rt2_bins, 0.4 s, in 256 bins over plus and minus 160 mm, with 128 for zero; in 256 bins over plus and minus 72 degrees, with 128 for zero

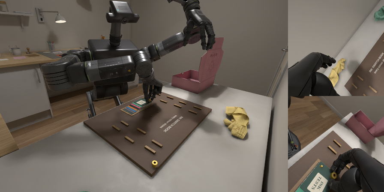R 451 58 805, -1 -1 -100, -49 87 0, 18, tips 14 30 124, 24 63 125, 6 63 125, -10 40 66, -21 39 59. L 542 209 1067, 0 0 -100, -100 0 0, 96, tips 15 12 123, 21 -106 124, 4 -106 125, -13 -107 122, -28 -104 102. Camera 1016 -289 1121, -79 44 -42, 47 88 4

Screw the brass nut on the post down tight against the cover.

0 128 128 128 128 128 216 207 128 128 128 128 128 128 128 128 128 128 128 128 128 128 128 128 128 128 128 128 128 0 128 128 128 128 128 128 128 128 128 128 128 128 128 128 128
